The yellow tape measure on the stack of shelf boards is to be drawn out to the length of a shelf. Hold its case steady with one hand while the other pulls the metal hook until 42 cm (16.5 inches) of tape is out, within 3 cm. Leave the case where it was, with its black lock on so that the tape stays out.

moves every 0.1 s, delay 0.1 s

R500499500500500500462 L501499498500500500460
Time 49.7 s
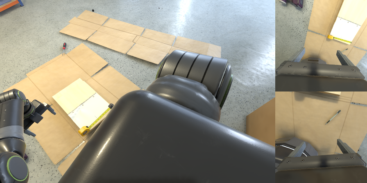C556 R487713334500600500549500587110e545635295 L394665318500600500549500587110e429590257

R497492500500498500500 L499499497501503500460
R492480502500496501500 L497499495503507499460
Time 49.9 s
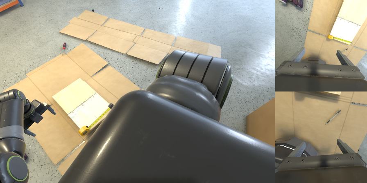C556 R486712334500600500548500588110e545635295 L394665318500600500549500587110e429590257

R486466503499494502500 L495499493504511497500
R481456504498492503500 L493499492505514497460
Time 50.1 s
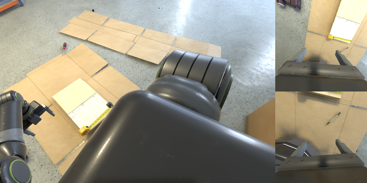C556 R485709334499600500546500589100e545635296 L393665317501600502553498585102e429593255

R477453505498490503500 L492500491506516497460
R474453506498488503500 L492501490506517498473
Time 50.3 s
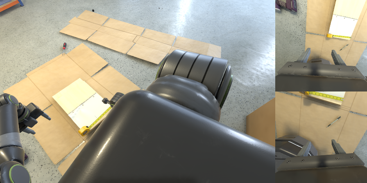C556 R480696336497600498539503592072e544635298 L391665316504600506564492576066e428596253

R470461507497486504500 L492501490506517498500
R466473507497484505500 L493500490507517499500
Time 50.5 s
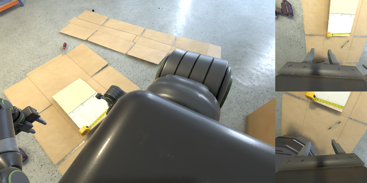C556 R473686337494600496529505595072e542635302 L389666314507599510574488567046e428599250

R463485507497483505500 L492501489507517500500
R463493507497483505500 L493501489507517500500
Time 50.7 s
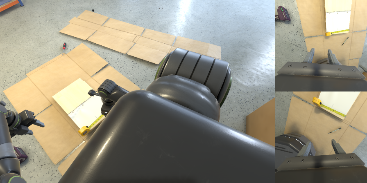C556 R466682339491599493517509598072e536635307 L387666311509599514582484556046e427601247

R464498507497483506500 L493500489507517500500
R465499506498483506500 L494500489507517501500
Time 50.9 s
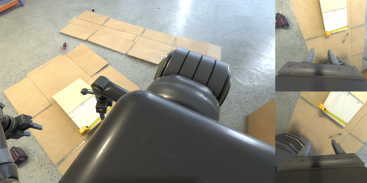C556 R457681340488599489503512599072e530634312 L386666309512598518588481543046e426604244

R466498505499483507500 L493499488507516502500
R466498504499483507500 L494499487507516502500
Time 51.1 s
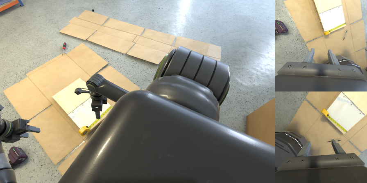C556 R450681342486598486489513599072e523633315 L384666307513597522593480530046e426606241

R467498504499483507500 L494499487507516503500
R468496504499483507500 L495500487507516503500
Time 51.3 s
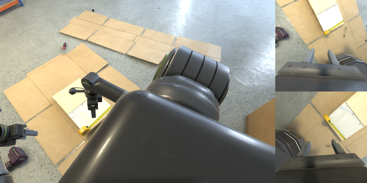C556 R442681343483597482476513596072e518632317 L383666304514596525597481518046e425608238

R470493504499483507500 L496499487507517503500
R470489503500483508500 L496498486507517504500
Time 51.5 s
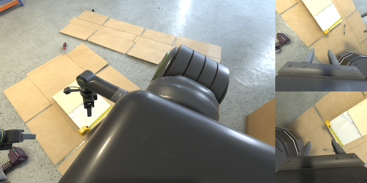C556 R435680344480596479462513592072e512631320 L381666301515595528598483504046e425611235

R471485503500483508500 L496498486507516505500
R472481502500483507500 L496498486507516505500
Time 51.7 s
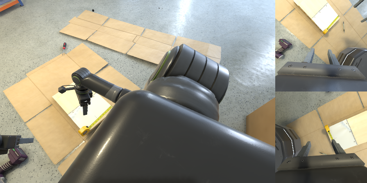C556 R428677345477594476450510586072e507629323 L381666299516594531599486490046e425613232

R472476502500483508500 L497498486507516505500
R473473501500484508500 L497498486507515505500
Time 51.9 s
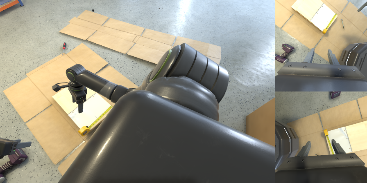C556 R422673345476593472438507578072e501626325 L380666296517592534597491478046e425615229

R478475501500486507500 L499498488506513505500
R483480500500489505500 L499498491504510504500
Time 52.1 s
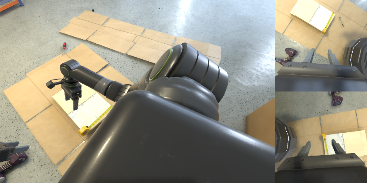C556 R416667346474592469429503570072e496623328 L379665293517591537594496466046e426617226

R490487500500494503500 L499499494502506502500
R496494499501498502500
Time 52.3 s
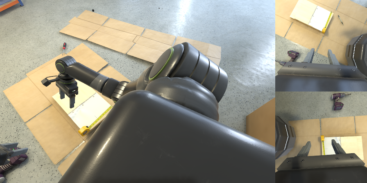C556 R414664346473591468425501566072e493621330 L379665291517591538592499461046e426618224

hold
R501500499500500500500
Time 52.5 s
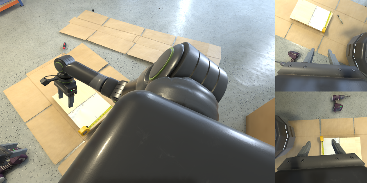C556 R413663346473591468423500564072e492621330 L379665291517591538591500459046e426618223

hold
hold
hold
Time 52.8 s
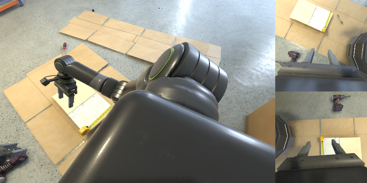C556 R413663346473591467423500564072e492621330 L379665291517591538591500459046e426618223

L501499499
R501498499
L501499499
L501499499
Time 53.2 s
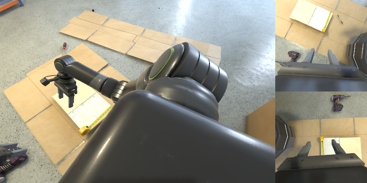C556 R413663346473591467423500564072e492621330 L379665291517591538591500459046e426618223

hold
hold
hold
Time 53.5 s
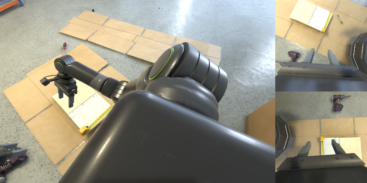C556 R413663346473591467423500564072e492621330 L379665291517591538591500459046e426618223

R500501499 L500502499
R500505499e498505500 L500505499e498505500
R501509499e499511501 L500509499e498510501
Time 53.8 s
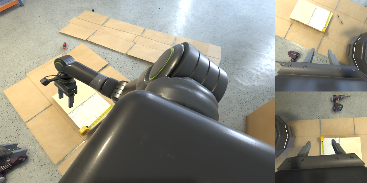C556 R413663346473591467423500564072e492621330 L379665291517591538591500459046e426618223

R501513500e499514501 L501513500e498513501
R500516500e498516501 L501516500e498516501
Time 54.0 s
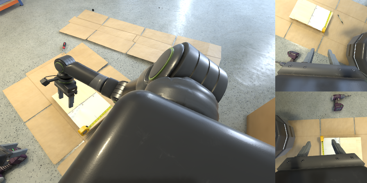C557 R410664342473591467423500563072e490622327 L376667287517591539592500460046e424620220

R500519499e498519500 L501519499e498519500
R500522499e498520500 L500523499e498519500
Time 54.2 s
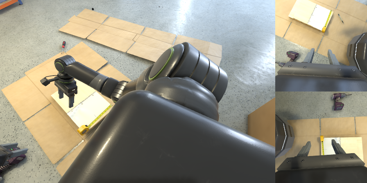C557 R407663341473591467423500564072e486622325 L373666286517591538592500460046e420620218

R500524499e499520499 L500524499e498519500
R501523499e499520500 L500522499e498519500
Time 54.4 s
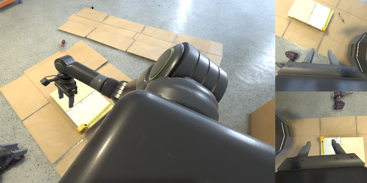C556 R409664344473591467423500564072e488622328 L375667289517591538591500459046e422619221

R501520499e499520500 L500520499e498519501
R500520500e498519500 L501520500e498519501
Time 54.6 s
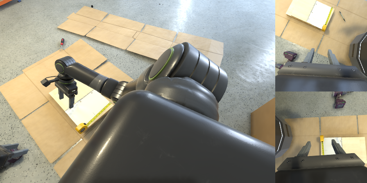C557 R408666342473591467422500563072e488623327 L375668286517591539592500461046e423621219

R500519500e498519501 L501519500e498519501
R500518500e499519500 L500519500e498519501
